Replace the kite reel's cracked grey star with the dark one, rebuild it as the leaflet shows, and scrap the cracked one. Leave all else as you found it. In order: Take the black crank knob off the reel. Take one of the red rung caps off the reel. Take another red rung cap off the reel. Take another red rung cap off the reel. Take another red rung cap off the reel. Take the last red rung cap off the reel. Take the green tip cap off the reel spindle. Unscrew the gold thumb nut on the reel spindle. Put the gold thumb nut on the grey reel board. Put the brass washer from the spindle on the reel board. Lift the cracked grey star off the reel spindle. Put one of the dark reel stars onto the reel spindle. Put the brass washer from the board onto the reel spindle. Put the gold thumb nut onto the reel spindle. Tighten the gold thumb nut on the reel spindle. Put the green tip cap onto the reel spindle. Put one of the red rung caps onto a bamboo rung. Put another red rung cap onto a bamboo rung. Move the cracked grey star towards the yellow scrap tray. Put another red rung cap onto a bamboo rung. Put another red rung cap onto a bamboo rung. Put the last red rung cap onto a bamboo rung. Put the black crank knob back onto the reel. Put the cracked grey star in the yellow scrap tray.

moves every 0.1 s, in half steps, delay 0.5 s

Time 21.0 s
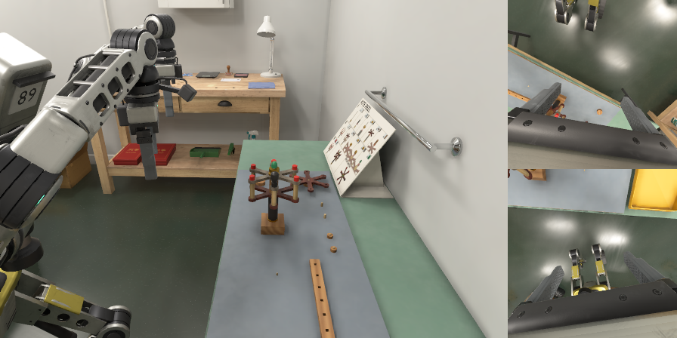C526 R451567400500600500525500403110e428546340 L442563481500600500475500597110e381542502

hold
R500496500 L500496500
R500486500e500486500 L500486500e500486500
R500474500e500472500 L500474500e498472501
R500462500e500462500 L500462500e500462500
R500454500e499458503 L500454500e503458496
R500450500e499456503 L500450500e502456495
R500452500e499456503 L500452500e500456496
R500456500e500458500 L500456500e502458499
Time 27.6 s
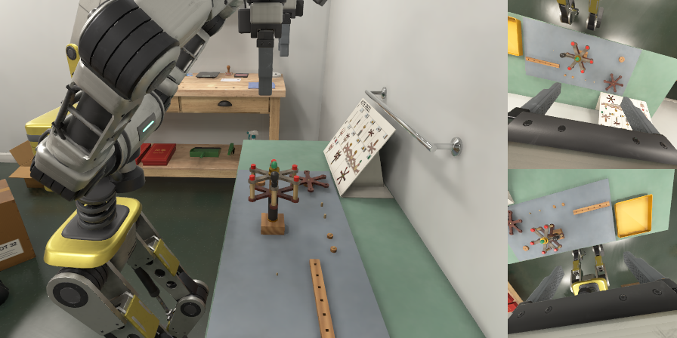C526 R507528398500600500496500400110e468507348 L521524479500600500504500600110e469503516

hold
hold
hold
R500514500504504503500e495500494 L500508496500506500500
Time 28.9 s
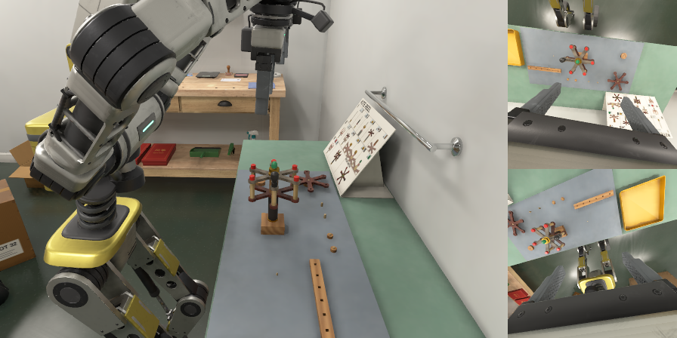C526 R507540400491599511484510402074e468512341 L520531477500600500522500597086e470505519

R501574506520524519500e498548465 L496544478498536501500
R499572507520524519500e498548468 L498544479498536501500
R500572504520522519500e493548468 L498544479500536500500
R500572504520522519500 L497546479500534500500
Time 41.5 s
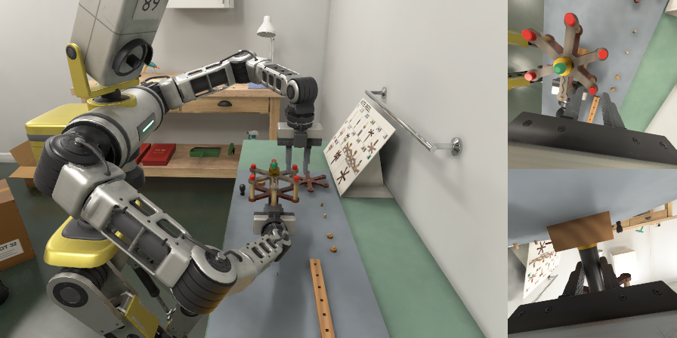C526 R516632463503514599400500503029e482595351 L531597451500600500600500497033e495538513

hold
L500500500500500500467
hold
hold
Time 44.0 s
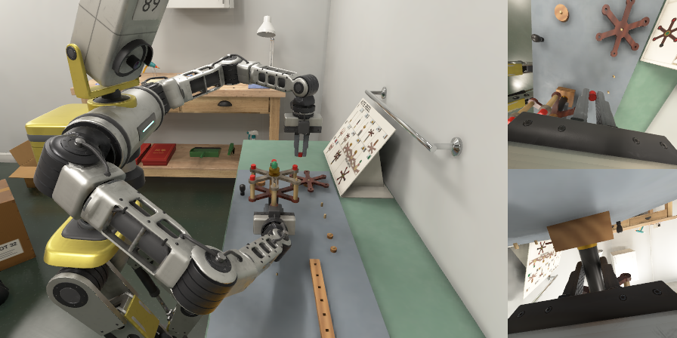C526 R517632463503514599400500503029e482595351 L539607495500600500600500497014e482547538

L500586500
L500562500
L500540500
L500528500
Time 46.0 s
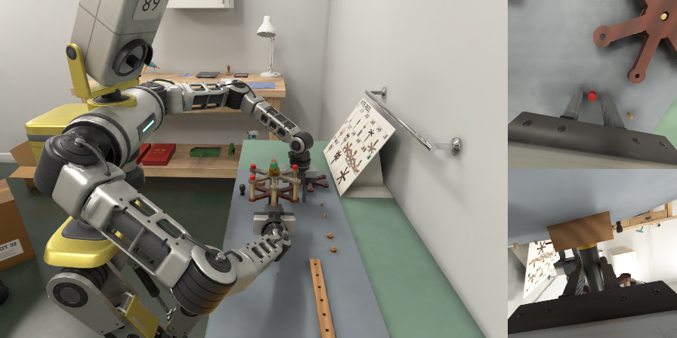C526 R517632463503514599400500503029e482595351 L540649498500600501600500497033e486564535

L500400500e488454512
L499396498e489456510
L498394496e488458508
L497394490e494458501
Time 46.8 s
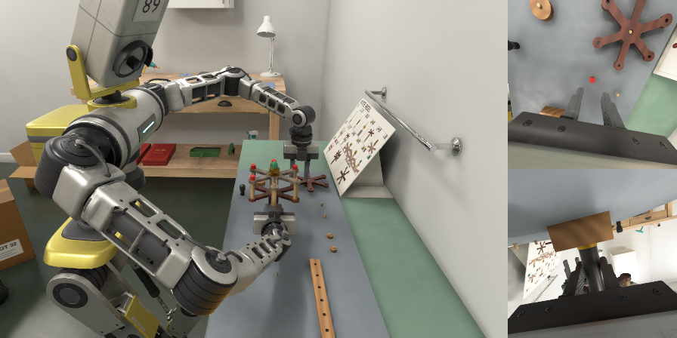C526 R517632463503514599400500503029e482595351 L540621498500600500600500497033e482550539

L474476410e524480462
L475490412e524486459
L482498431e521492465
L489500454e513494476
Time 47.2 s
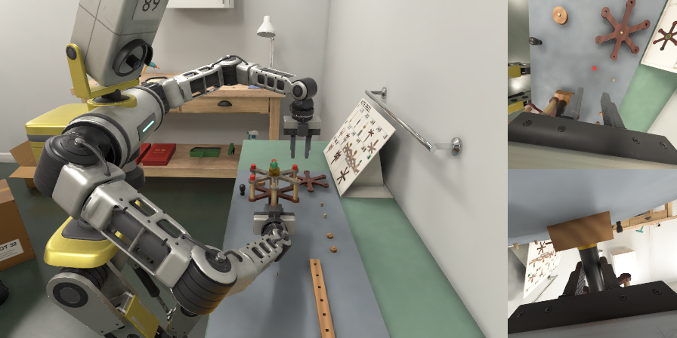C526 R517632463503514599400500503029e482595351 L538601491500600500600500497033e483542536

L494500478
L496500493
L500500500
hold
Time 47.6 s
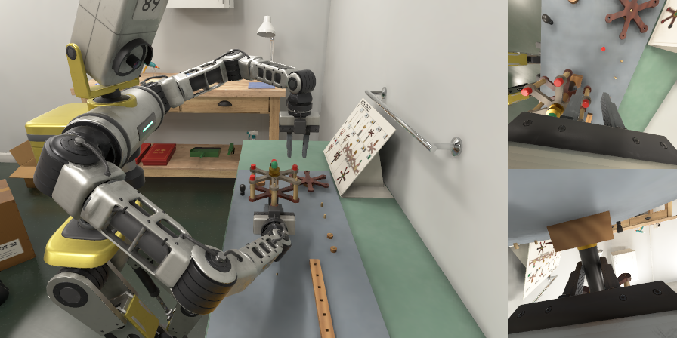C526 R517632463503514599400500503029e482595351 L533597472500600501600500497033e488539527

hold
hold
L500514500
L502528499
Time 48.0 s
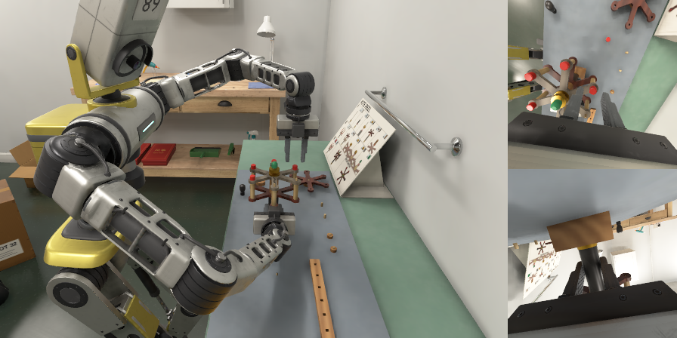C526 R517632463503514599400500503029e482595351 L532597468500600501600500497033e489538526

L502530499
L500522500
L500512500
hold
hold
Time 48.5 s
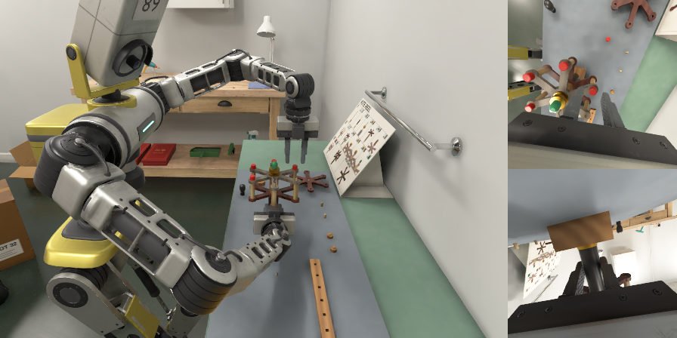C526 R517632463503514599400500503029e482595351 L532599468500600500600500497033e489540526

L500500500500500500467
hold
hold
hold
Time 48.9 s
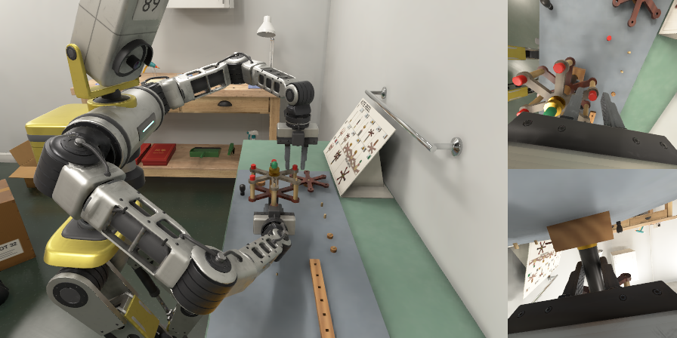C526 R517632463503514599400500503029e482595351 L532603468500600501600500497033e490541526

L500498500
L500488500
L501478502
L499472507
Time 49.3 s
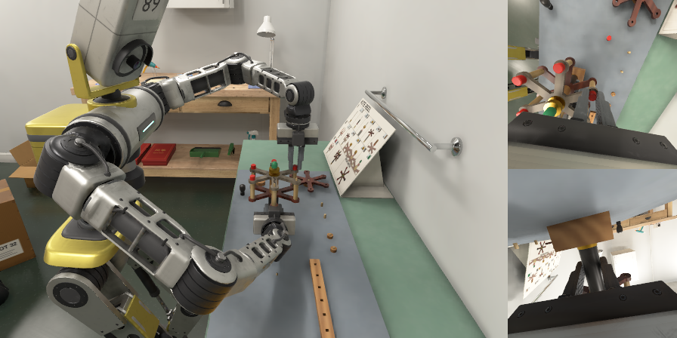C526 R517632463503514599400500503029e482595351 L532603468500600501600500497014e490541526

L498474514
L497484535
L493494559
L491502582e459504558
L490506594e452508561
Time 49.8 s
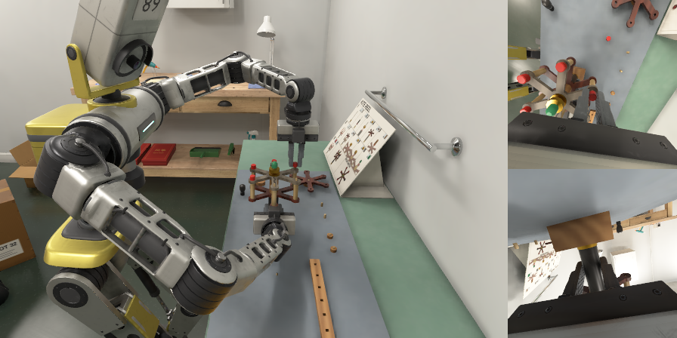C526 R517632463503514599400500503029e482595351 L532600468500600500600500497014e489540526

L490520588e454516556
L491538573e462526545
L494562552e477528529
L498582532e490530516
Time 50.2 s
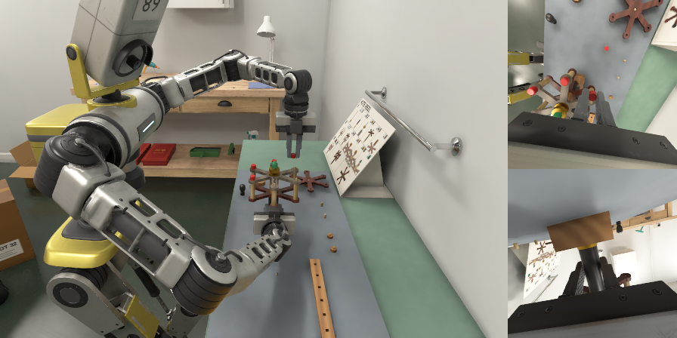C526 R517632463503514599400500503029e482595351 L531597480500600500600500497014e483540535

L498596514e501534506
L500604504e505536502
L500606500e513538494
L500604500e513538491
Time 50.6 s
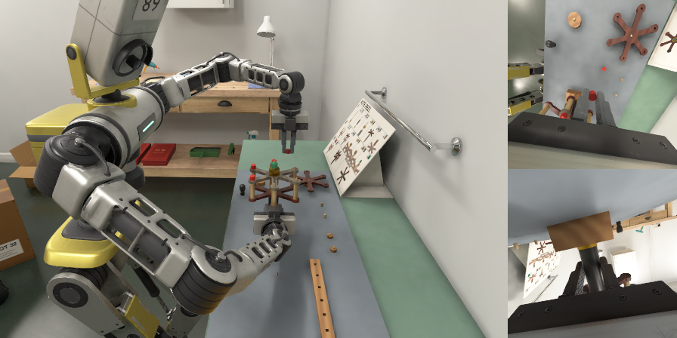C526 R517632463503514599400500503029e482595351 L529605496500600500600500497014e475545544

L500596500e514534488
L500584500
L500560500
L500540500
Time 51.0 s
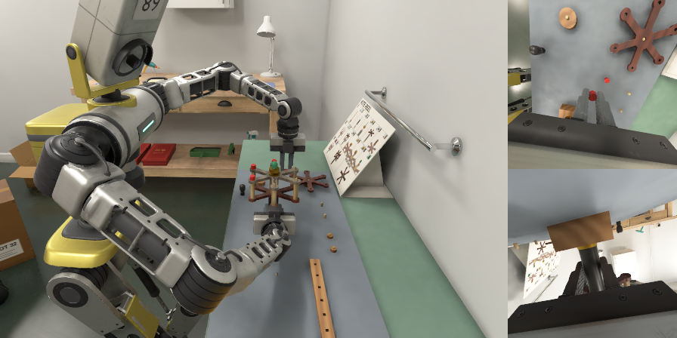C526 R517632463503514599400500503029e482595351 L529627498499600501600501497014e477553544

L500526500
L500520500
L500512500
hold
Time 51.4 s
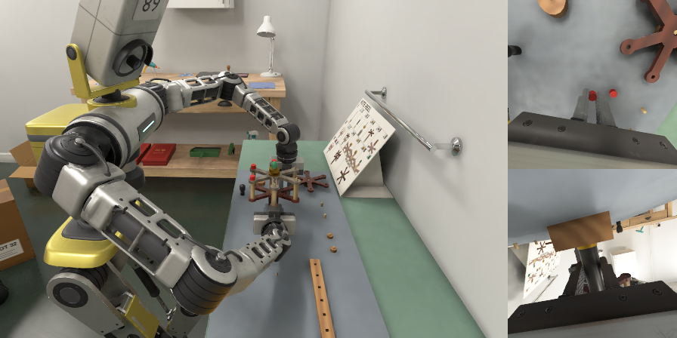C526 R517632463503514599400500503029e482595351 L529645498500600501600500497014e480560542

hold
L500500500500500500519
hold
hold
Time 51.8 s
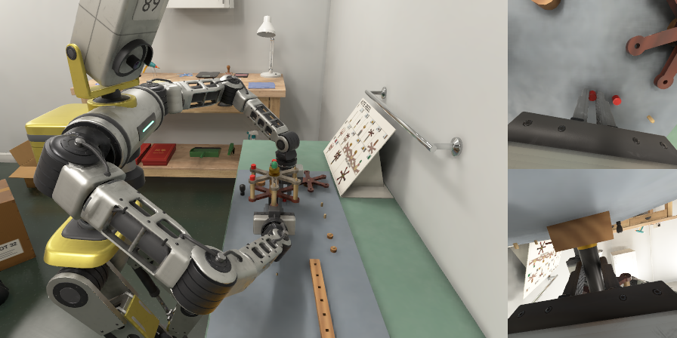C526 R517632463503514599400500503029e482595351 L529649498500600501600500497014e481562541

hold
L500498500
L500484500
L500464500
L500440500
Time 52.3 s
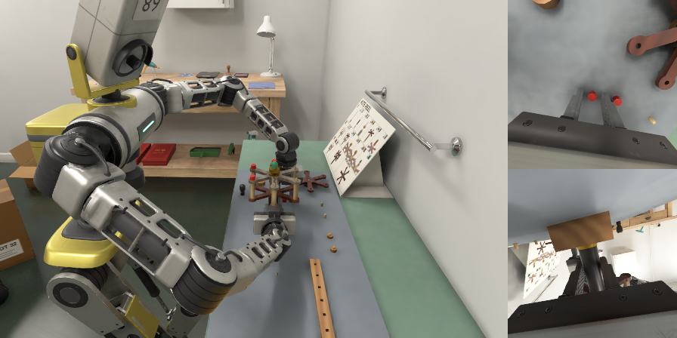C526 R517632463503514599400500503029e482595351 L529649498500600501600500497033e481562541

L502422499
L500410500e487460511
L500404500e484458512
L499402498e487464509
L498404496e487464506
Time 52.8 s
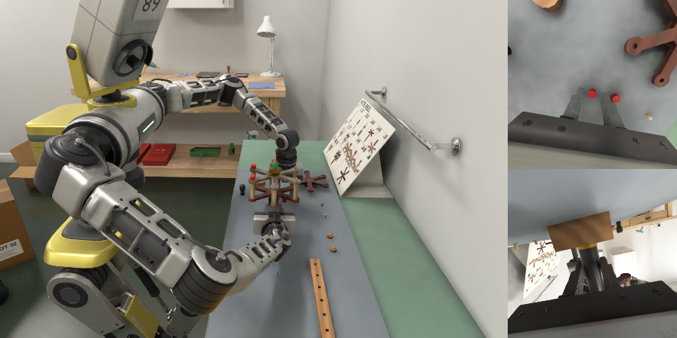C526 R517632463503514599400500503029e482595351 L529644498500600501600500497033e479559543

L493406486e492466502
L485412474e499466494
L477426458e504468489
L471442445e508470485
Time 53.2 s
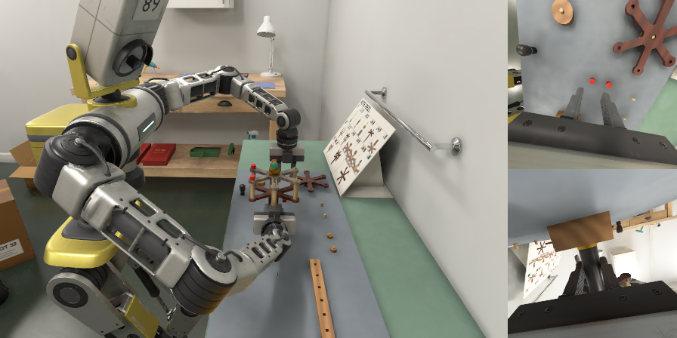C526 R517632463503514599400500503029e482595351 L529624498500600500600500497033e476551545

L465462437
L463478434
L469490446
L480496463
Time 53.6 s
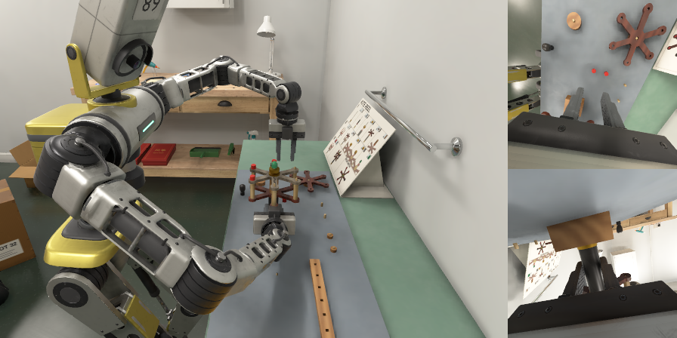C526 R517632463503514599400500503029e482595351 L526604494500600501600500497033e475544544

L491500482
hold
L500500500
hold
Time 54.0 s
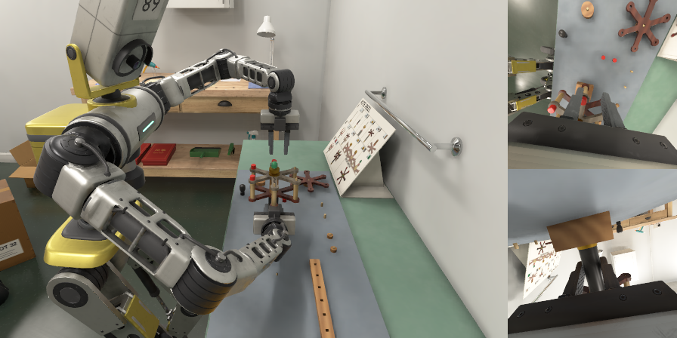C526 R517632463503514599400500503029e482595351 L520597482500600501600500497033e478540541

L500502500
L501514502
L501526502
L501528502
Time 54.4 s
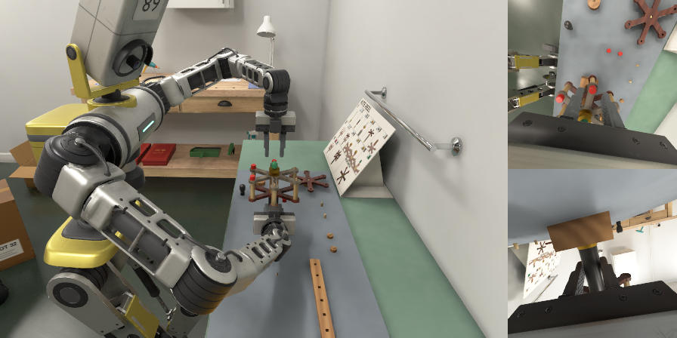C526 R517632463503514599400500503029e482595351 L517597477500600501600500497033e480539539

L500522500
L498512501
hold
L500500500
L500500500500500500467
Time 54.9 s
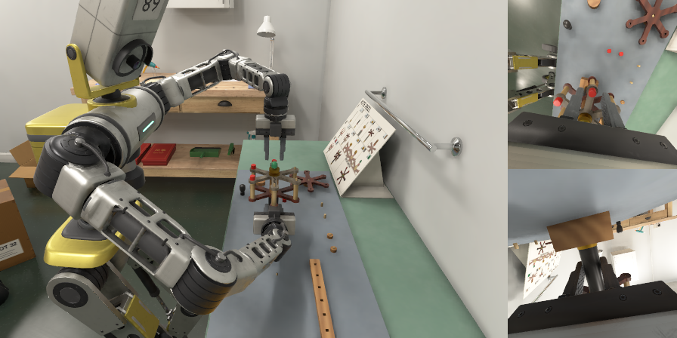C526 R517632463503514599400500503029e482595351 L517601478500600501600500497033e480541539

hold
L500500500
hold
L500498500
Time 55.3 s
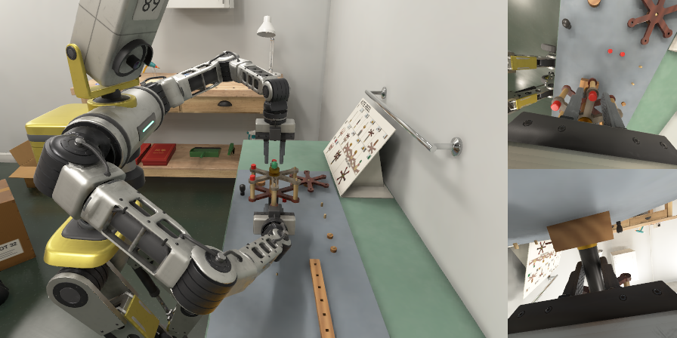C526 R517632463503514599400500503029e482595351 L517602478500600501600500497033e480542539

L500490500
L500480500
L502474504
L501472511e488486508
L500482531e478492520
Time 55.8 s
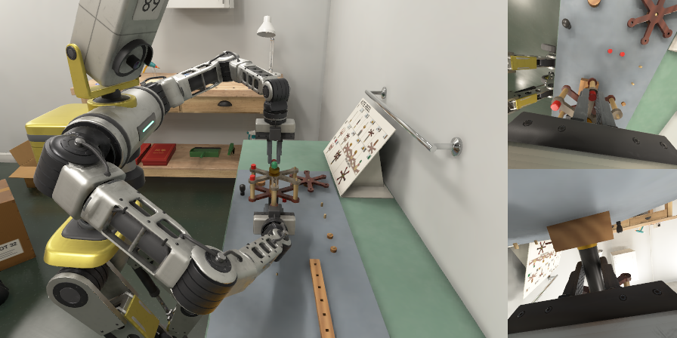C526 R517632463503514599400500503029e482595351 L517602478500600501600500497014e480542539

L501494551e470504530
L500506569e461514539
L501512575e458520541
L502528564e462522536
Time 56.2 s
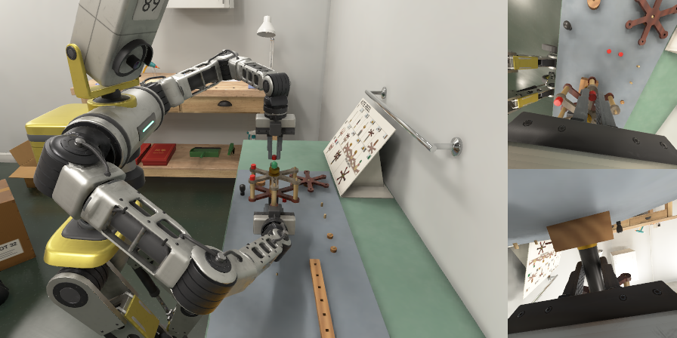C526 R517632463503514599400500503029e482595351 L517597479500600500600500497014e479540539

L500546545500500500500e476522523
L501570524
L501586511
L500598504
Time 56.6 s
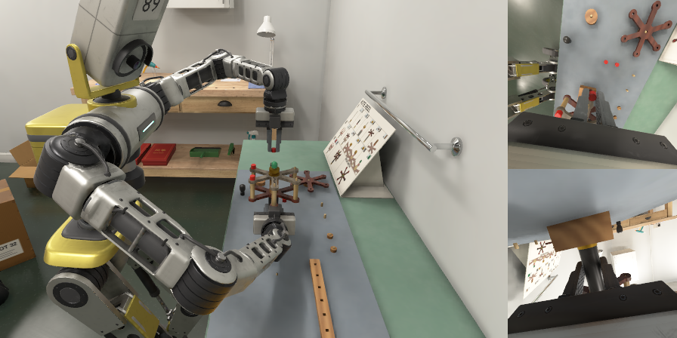C526 R517632463503514599400500503029e482595351 L517598492500600500600500497014e471542547

L500600500
L500602500e514526493
L500600500
L500590500
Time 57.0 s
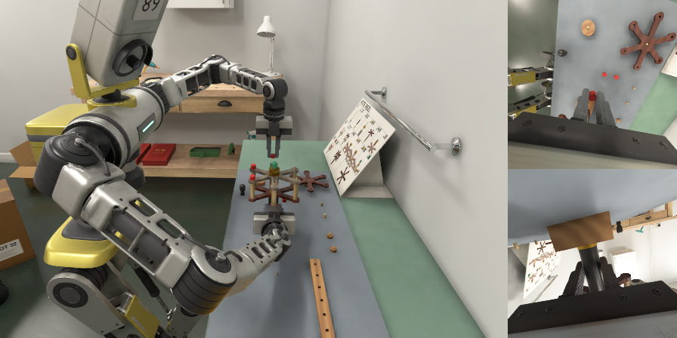C526 R517632463503514599400500503029e482595351 L517612499500600500600500497014e468548550

L500576500
L500554500
L499536498
L500524500
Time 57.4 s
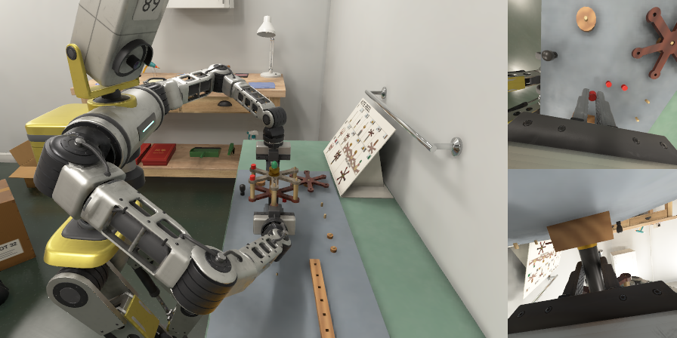C526 R517632463503514599400500503029e482595351 L517634499500600500600500497014e472555549

L500518500
L500510500
L500504500
hold
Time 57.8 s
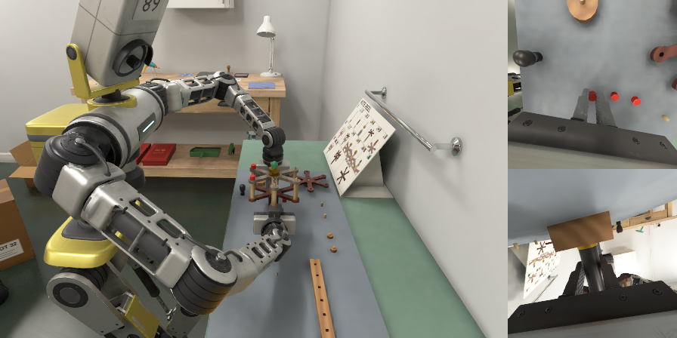C526 R517632463503514599400500503029e482595351 L517647499500600500600500497014e474560547

hold
L500502500500500500519
hold
hold
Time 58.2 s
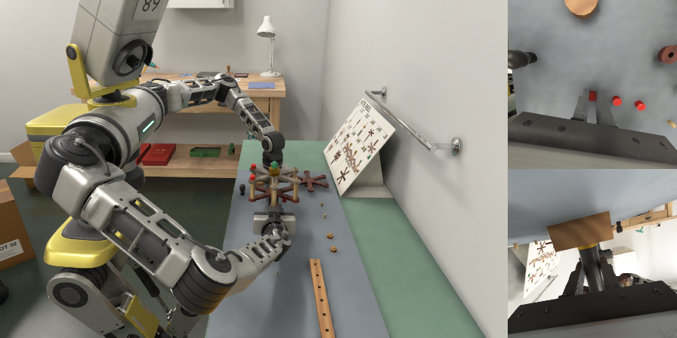C526 R517632463503514599400500503029e482595351 L517649499500600500600500497014e475561546

hold
L500488500
L500470500
L500444500
L502418499e484466512
L500402500e480460514
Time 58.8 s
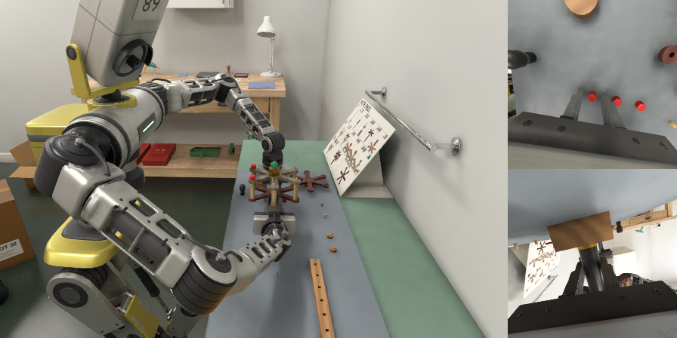C526 R517632463503514599400500503029e482595351 L517650499500600500600500497033e475561546

L500394500e481458512
L498392496
L496392493
L489400483
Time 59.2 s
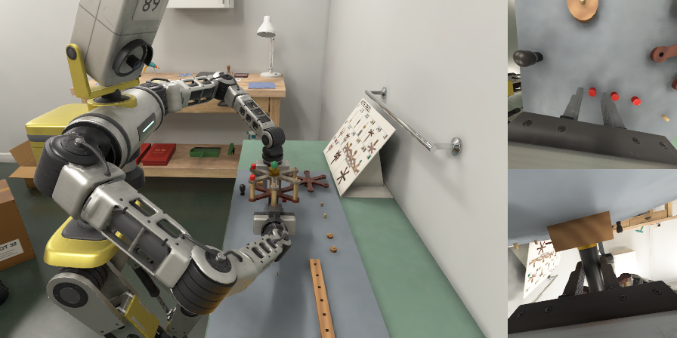C526 R517632463503514599400500503029e482595351 L517641499500600500600500497033e472557549

L481408465
L471426445
L462448427e526464472
L456470415e535466463
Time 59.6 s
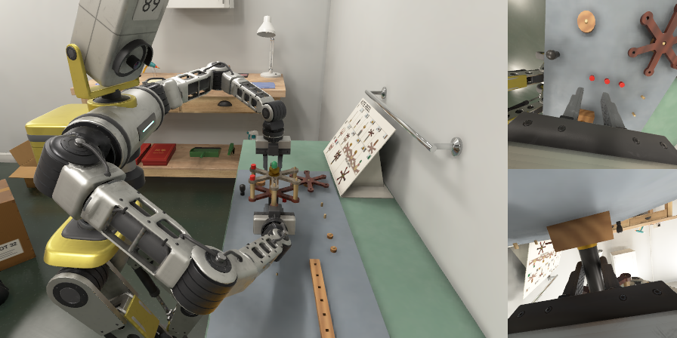C526 R517632463503514599400500503029e482595351 L517618498500600500600500497033e469549550

L452486412e538472459
L458496425e534480461
L471500445
L484502468
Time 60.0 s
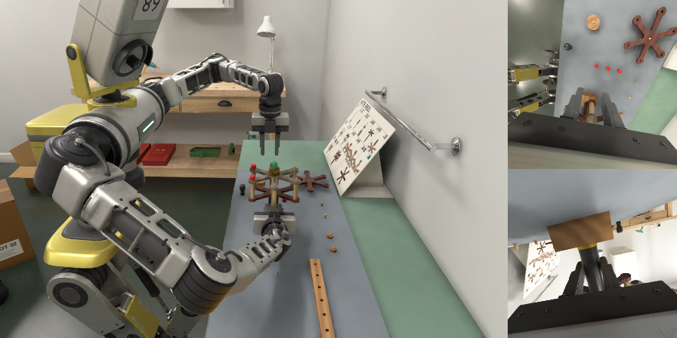C526 R517632463503514599400500503029e482595351 L512600489500600500600500497033e471542547

L492502488
hold
L500500500
hold
